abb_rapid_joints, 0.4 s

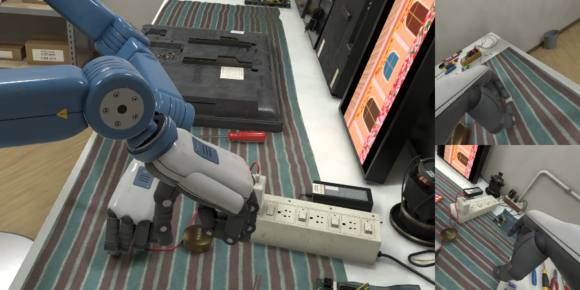R joints 54 77 -57 103 77 -53 17, 719 -499 206, -2 8 -100, 98 18 -1, 65, tips 22 8 177, 21 125 178, 9 62 106, -14 57 94, -31 55 85. L joints 52 -1 -75 75 75 -65 -29, 543 -302 -2, -18 3 -98, 12 99 1, 5, tips 25 -48 155, 25 -86 157, 9 -62 106, -14 -57 94, -30 -56 84. Torso joints 403. Camera 733 -1088 699, -1 87 -50, 100 5 6
T_ROB_R: MoveAbsJ [54.4,76.8,-56.8,103.2,76.7,-53.3,16.9], vmax, fine, tool0;
T_ROB_R: g_MoveTo 64.5;
T_ROB_R: Set_thumb [21.5,7.7,176.9];
T_ROB_R: Set_index [21.5,125.0,178.1];
T_ROB_R: Set_middle [8.6,62.1,105.5];
T_ROB_R: Set_ring [-14.2,56.9,93.9];
T_ROB_R: Set_little [-30.6,55.5,84.7];
T_ROB_L: MoveAbsJ [51.9,-0.9,-74.8,75.4,75.4,-64.7,-29.0], vmax, fine, tool0;
T_ROB_L: g_MoveTo 5.2;
T_ROB_L: Set_thumb [24.7,-47.6,154.7];
T_ROB_L: Set_index [25.4,-86.4,156.8];
T_ROB_L: Set_middle [8.7,-61.8,105.5];
T_ROB_L: Set_ring [-13.7,-57.3,93.6];
T_ROB_L: Set_little [-30.3,-55.8,84.2];
Set_torso [403.2];

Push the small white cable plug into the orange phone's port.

T_ROB_R: g_MoveTo 64.8;
T_ROB_R: Set_thumb [21.6,7.4,176.9];
T_ROB_R: Set_index [21.5,124.8,178.5];
T_ROB_R: Set_middle [8.6,62.1,106.0];
T_ROB_R: Set_ring [-14.3,56.8,93.8];
T_ROB_R: Set_little [-30.0,54.7,84.7];
T_ROB_L: MoveAbsJ [51.9,-1.0,-74.8,75.2,75.4,-64.6,-29.1], vmax, fine, tool0;
T_ROB_L: g_MoveTo 0.1;
T_ROB_L: Set_thumb [23.7,-52.0,154.8];
T_ROB_L: Set_index [25.7,-79.3,156.8];
T_ROB_L: Set_middle [8.5,-61.5,106.1];
T_ROB_L: Set_ring [-13.7,-57.3,93.5];
T_ROB_L: Set_little [-29.6,-55.8,84.9];
